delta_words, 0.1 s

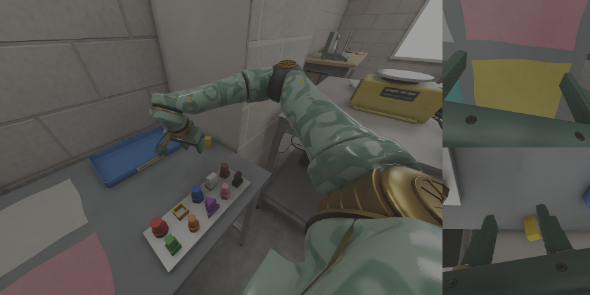R -103 347 418, 13 91 39, -94 -1 34, 46. L -442 279 -58, 1 100 -1, 61 -1 -79, 110. Base. Camera 459, 0 63 77, 100 0 0

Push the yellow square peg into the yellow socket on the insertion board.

R right 12 away 45 tipaway 2 ccw 4 L right 0 B500500500
